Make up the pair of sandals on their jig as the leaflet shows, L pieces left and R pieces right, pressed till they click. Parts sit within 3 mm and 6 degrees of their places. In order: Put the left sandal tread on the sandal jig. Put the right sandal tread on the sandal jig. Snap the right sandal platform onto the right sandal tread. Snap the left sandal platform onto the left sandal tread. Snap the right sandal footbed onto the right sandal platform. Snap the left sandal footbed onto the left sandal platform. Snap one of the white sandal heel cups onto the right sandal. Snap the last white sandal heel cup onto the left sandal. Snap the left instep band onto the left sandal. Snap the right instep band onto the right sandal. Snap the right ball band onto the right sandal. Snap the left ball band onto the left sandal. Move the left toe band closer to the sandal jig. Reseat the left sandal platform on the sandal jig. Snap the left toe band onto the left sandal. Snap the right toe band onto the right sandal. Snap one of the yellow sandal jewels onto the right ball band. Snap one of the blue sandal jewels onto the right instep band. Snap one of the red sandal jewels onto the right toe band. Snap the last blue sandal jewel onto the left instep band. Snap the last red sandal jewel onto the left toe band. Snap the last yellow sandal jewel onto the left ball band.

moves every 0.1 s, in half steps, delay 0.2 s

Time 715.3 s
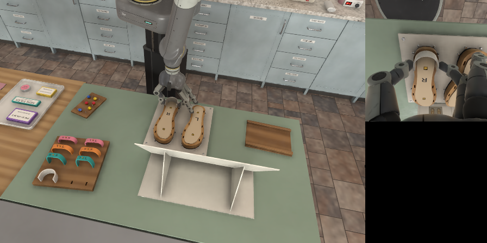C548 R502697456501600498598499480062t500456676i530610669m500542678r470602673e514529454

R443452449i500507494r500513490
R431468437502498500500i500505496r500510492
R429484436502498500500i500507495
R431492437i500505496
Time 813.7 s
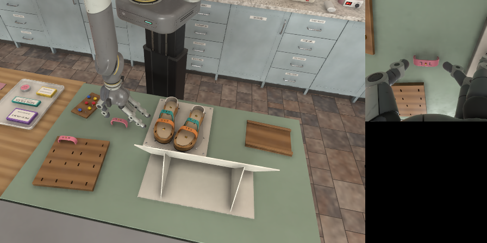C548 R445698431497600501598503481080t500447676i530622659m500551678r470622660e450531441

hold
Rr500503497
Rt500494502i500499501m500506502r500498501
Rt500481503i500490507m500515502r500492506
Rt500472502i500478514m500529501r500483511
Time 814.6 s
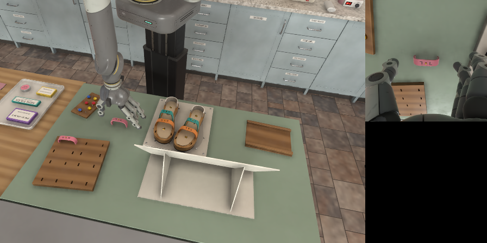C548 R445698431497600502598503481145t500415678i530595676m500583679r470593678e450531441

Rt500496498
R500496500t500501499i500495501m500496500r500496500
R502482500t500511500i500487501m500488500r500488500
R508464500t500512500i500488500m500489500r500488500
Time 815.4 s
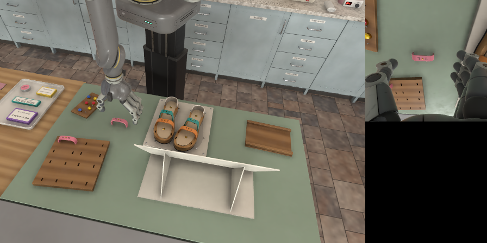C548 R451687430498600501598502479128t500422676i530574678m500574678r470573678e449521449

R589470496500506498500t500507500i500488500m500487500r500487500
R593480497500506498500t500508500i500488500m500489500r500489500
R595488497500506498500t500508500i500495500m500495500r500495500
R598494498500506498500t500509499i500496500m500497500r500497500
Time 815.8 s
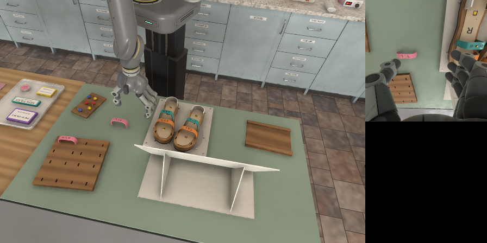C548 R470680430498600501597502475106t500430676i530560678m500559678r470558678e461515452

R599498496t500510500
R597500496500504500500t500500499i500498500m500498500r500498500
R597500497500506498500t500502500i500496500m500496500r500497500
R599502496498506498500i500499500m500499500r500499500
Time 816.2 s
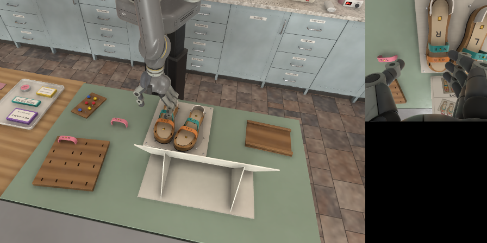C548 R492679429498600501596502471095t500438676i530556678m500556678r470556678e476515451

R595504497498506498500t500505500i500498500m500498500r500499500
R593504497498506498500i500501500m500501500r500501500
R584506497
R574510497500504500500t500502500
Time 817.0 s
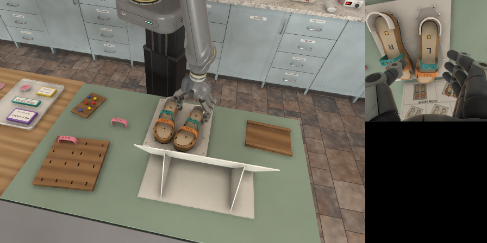C548 R526682427499600501593501464090t500442676i530555678m500555678r470555678e498522450

hold
hold
hold
R500518502
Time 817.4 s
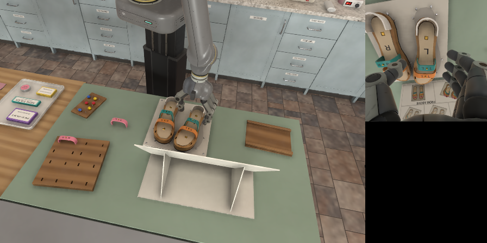C548 R527683427500600500593500464090t500442676i530555678m500555678r470555678e498522450

R501538504
R502550502
R500552500
R498552502
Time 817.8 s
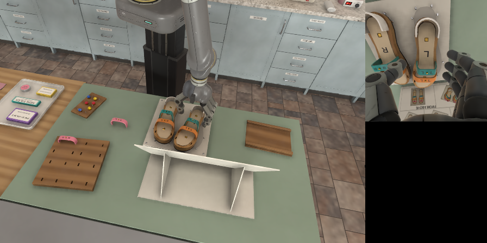C548 R527690428500600500593500464090t500442676i530555678m500555678r470555678e502527448

R500550502
R500542500
R500528500
R500514500
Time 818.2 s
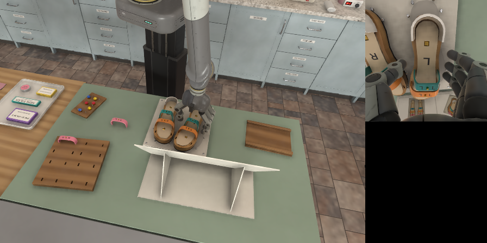C548 R527700428500600500593500464090t500442676i530555678m500555678r470555678e506535445

hold
hold
hold
Rt500505500i500495500m500495500r500495500
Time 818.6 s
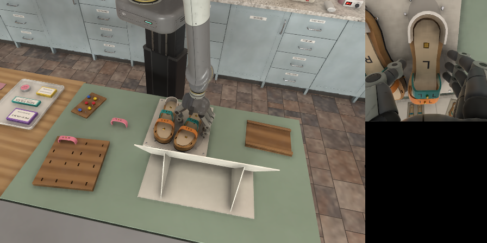C548 R527703428500600500593500464090t500442676i530555678m500555678r470555678e508538444

hold
R500498500t500505500i500495500m500495500r500495500
Rt500505500i500495500m500495500r500495500
Rt500505500i500495500m500495500r500495500
Rt500505500i500495500m500495500r500495500
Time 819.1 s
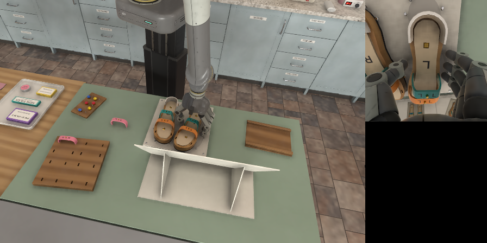C548 R527703428500600500593500464081t500446676i530550678m500550678r470550678e508538444

Rt500505500i500495500m500495500r500495500
Rt500505500i500495500m500495500r500500501
Rt500505500i500495500m500495500r500501500
R498500502t500505500i500495500m500495500r500501500
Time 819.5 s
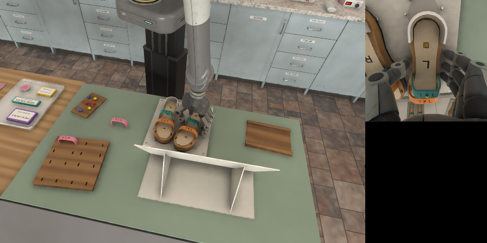C548 R527703428500600500593500464070t500452676i530545678m500545678r470546678e508538444

Rt500505500i500495500m500495500
Rt500505500i500495500m500499500
Rt500505500i500495500m500501500
Rt500499500i500495500
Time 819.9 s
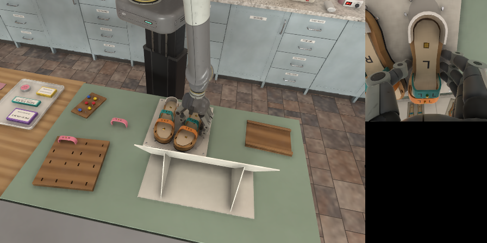C548 R527703428500600500593500464060t500457676i530539678m500540678r470548678e508538444

Rt500508498i500496499m500494499r500495499
Rt500517496i500491498m500489498r500490499
Rt500526493i500488497m500486497r500487498
Ri500488497
R500498500t500525494i500487497m500486498r500487499
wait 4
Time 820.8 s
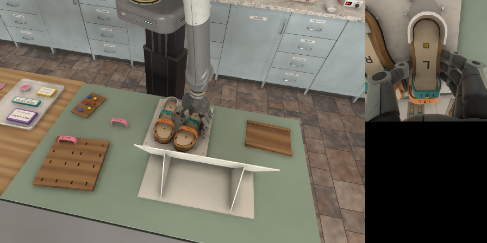C548 R527703428500600500593500464056t500459675i530537678m500539678r470546678e508538444

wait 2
R500482502
R501466504500496498500
R511466517501484494500
R520474531500474492500
R518496524499478494500
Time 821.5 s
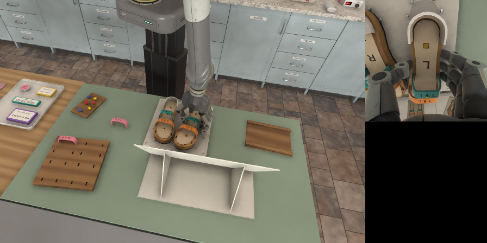C548 R527698429501600500594499467056t500459675i530536678m500539678r470546678e505533445

R509514514499488496500
R503512505500496498500
hold
hold
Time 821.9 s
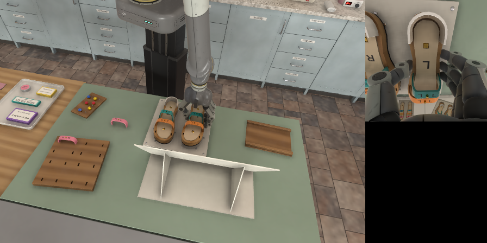C548 R531699433506600500598495480056t500459675i530536678m500539678r470546678e506534445

R500498500
hold
hold
hold
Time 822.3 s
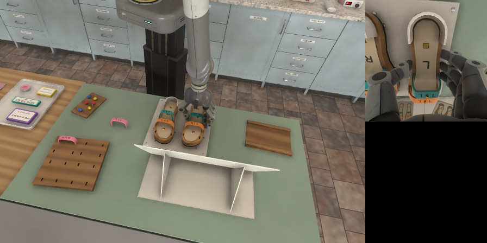C548 R531699433506600501598495481056t500459675i530536678m500539678r470546678e506534445

R498500500
hold
R500498500
hold
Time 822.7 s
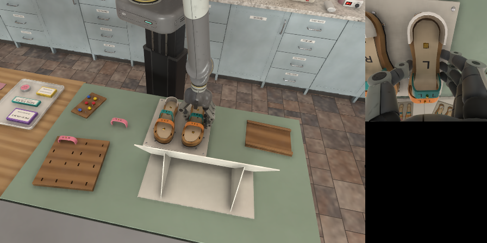C548 R531699433506600501598495480056t500459675i530536678m500539678r470546678e506534445

hold
hold
hold
R500504502496500499500
R499510504
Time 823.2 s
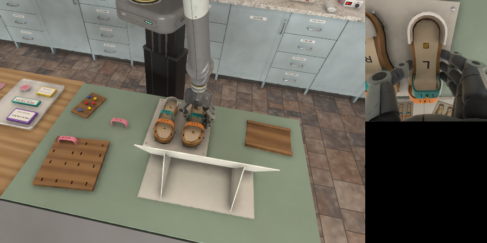C548 R531699433506600501598495480056t500459675i530536678m500539678r470546678e506534445

R501510506498500502500
R500510502498500502500
R500512500
R500510500
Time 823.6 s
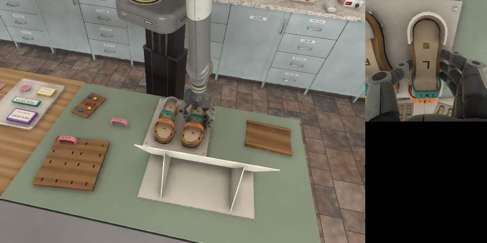C548 R531702434506600499598494480056t500459676i530536678m500539678r470546678e511536446

R498504500
R498500502
hold
hold
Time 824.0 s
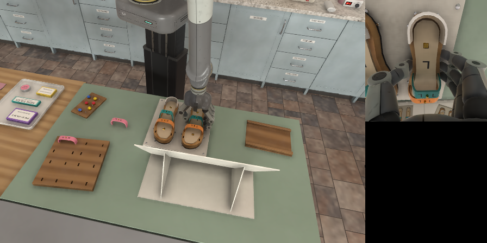C548 R531703434506600499598494481056t500459675i530536678m500539678r470546678e512537446

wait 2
R500500500t500513498i500493499m500493499r500493499
Rt500499500i500499500m500499500r500499500
Rt500499500i500502500m500502500r500502500
Rt500498500i500503500m500503500r500503500
Rt500497500i500504500m500504500r500504500
Rt500492500i500510500m500508500r500508500
Rt500485500i500516500m500513500r500512500
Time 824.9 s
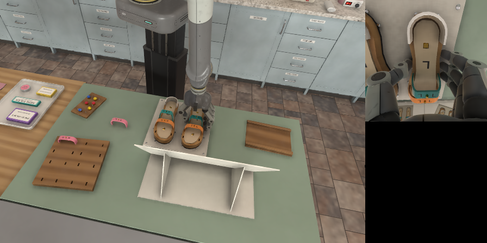C548 R531703434505600498598494481062t500456676i530539678m500542678r470548678e512537446

Rt500488500i500513500r500508500
Rr500502500
Ri500503500r500497500
hold
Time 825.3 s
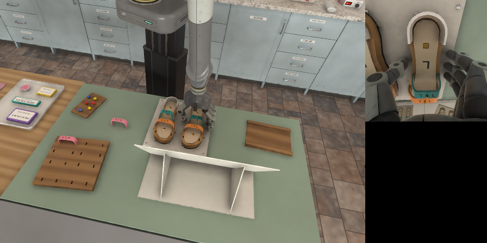C548 R531704434505600498598494481085t500445676i530553678m500553678r470558679e512537446

hold
R500492500
R500476500
R500460500
R500450500
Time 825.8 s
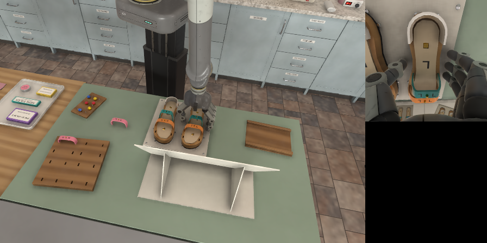C548 R531702434505600498598494481088t500443676i530555678m500555678r470555679e511535447

R500444502
R500444500
R498452500
R498462500
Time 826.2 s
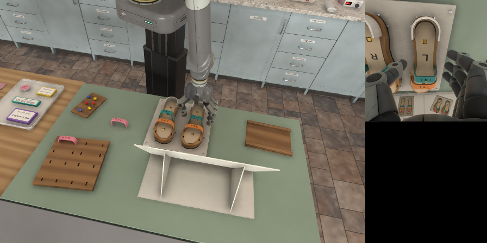C548 R531691434506600498598494481088t500443676i530555678m500555678r470555679e504525451

R500476500
hold
hold
hold
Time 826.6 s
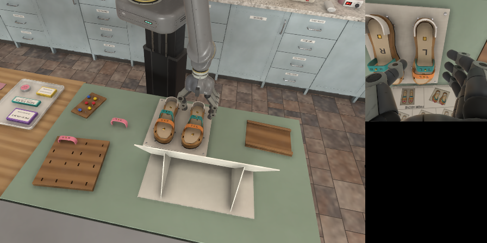C548 R531683434506600498598494481088t500443676i530555678m500555678r470555679e500521452

hold
Rt500498501i500504500m500502501r500504500
Rt500489503i500516500m500511502r500522500
Rt500477503i500542496m500523502r500540496
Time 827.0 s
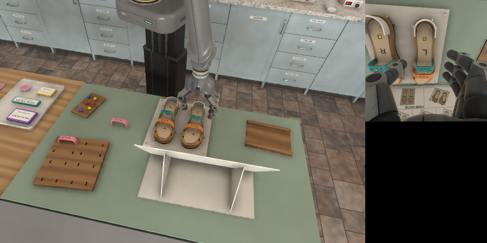C548 R531684434505600498598494481088t500443676i530555678m500555678r470555679e500521452

Rt500472501i500556486m500529500r500548489
Rt500476498i500546483m500525498r500539485
Rt500486498i500526485r500525487
Rt500492497i500515489r500515490
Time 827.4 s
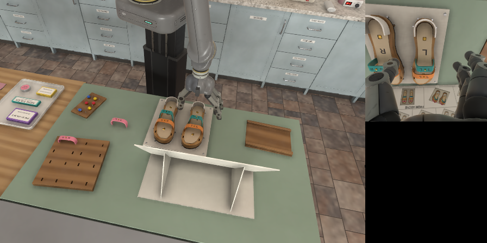C548 R531684434505600498598494481147t500416678i530610668m500585680r470605670e500521452

Rr500510493
Rt500497499r500508493
R496492499t500506500m500491500
R487482495t500512500m500488500
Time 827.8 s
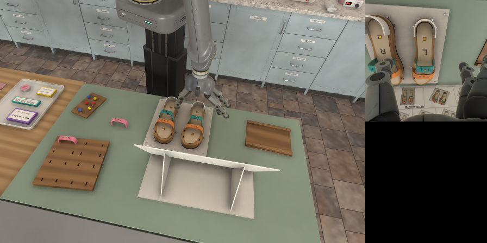C548 R531684434505600498598494481152t500409676i530624658m500591678r470621660e500521452

R473476490m500490499
R459480483t500509499m500490499r500501500
R444488476t500507499m500489499
R432494474502500502500t500507500m500488500
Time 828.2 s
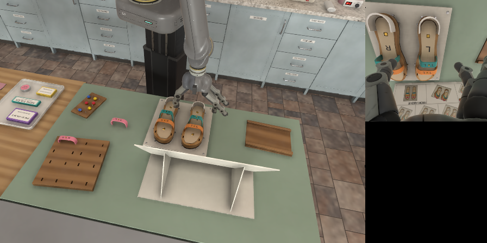C548 R527680432506600498598494481136t500419676i530625657m500579678r470624657e496518453

R426500471t500507500m500488500
R423504470t500507499m500487500
R420508473502500502500t500507499m500488500
R419512477t500508499m500489500
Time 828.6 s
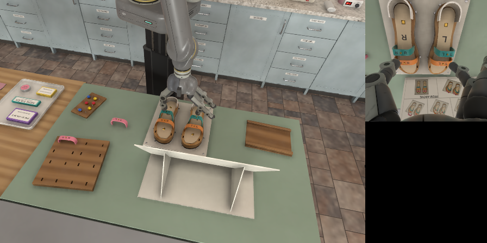C548 R511679426505600499598495481113t500428676i530625657m500564678r470625657e484517451

R418512483500500502500t500508500m500495500
R417510489t500509500m500496500
R415510495500500502500t500510500
R416510499t500506500m500499500
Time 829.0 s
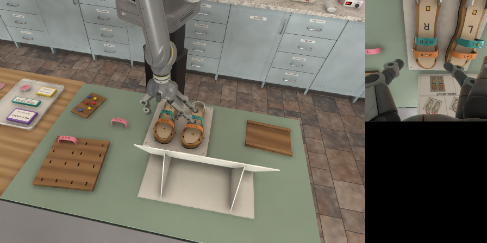C548 R490682421503600499598497481092t500437676i530625657m500553678r470625657e467519447

R417510505500500502500i500498502m500489499r500499501
R418512512i500500499m500499500r500500499
R417512516502500502500t500503500i500500499
R418512520502500502500t500504500i500501499
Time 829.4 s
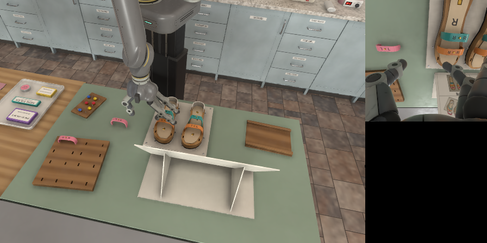C548 R472684422502600499598497481080t500443676i530624658m500546677r470624658e456520448

R422516523m500503500r500503497
R428520522500500502500r500503497
R437524518r500503497
R446528515500500502500
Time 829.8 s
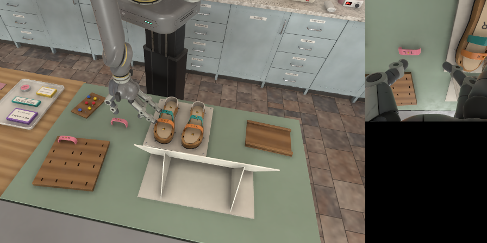C548 R454688427501600500598498482081t500446676i530625657m500551678r470620661e446522449

R459528512r500503497
R476526507500500502500r500503497
R489518504r500503497
R498508502r500503497
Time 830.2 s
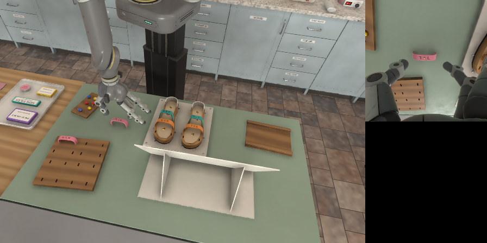C548 R445694430501600500598499482081t500446676i530625657m500551678r470617663e442527446

Rr500504496
hold
Rr500506495
R502512500
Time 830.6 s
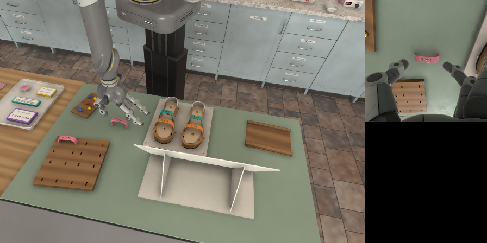C548 R444695430500600500598500482081t500446676i530625657m500551678r470615665e443528445

R502534500502502500500
R502544502r500505496
R502542500r500505496
R500528500r500505496
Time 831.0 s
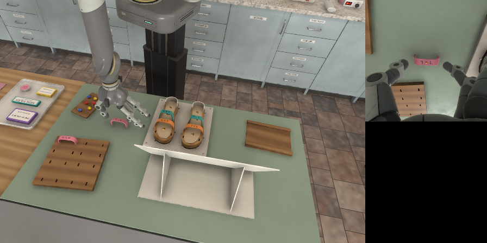C548 R445701430500600501598500481081t500446676i530625657m500551678r470618663e446534441

Rr500504496
Rr500503497
hold
hold
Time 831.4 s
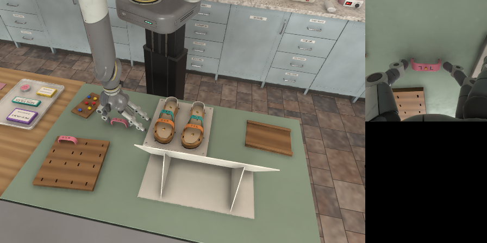C548 R445705430500600501598500481081t500446676i530625657m500551678r470623658e448537438

Rt500505500m500495500
R500500502
Rt500505500m500495500
Rt500505500m500495500
Rt500505500m500495500
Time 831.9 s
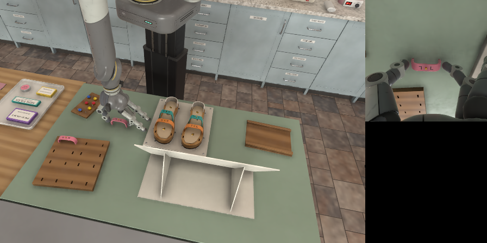C548 R445705430500600500598500481074t500450676i530625657m500547678r470624657e448537438

Rt500505500m500495500
Rt500501500m500498500
Rt500503499i500497502m500494499r500498502
Rt500506499i500493506m500489498r500493506
Rt500508499i500493506m500487498
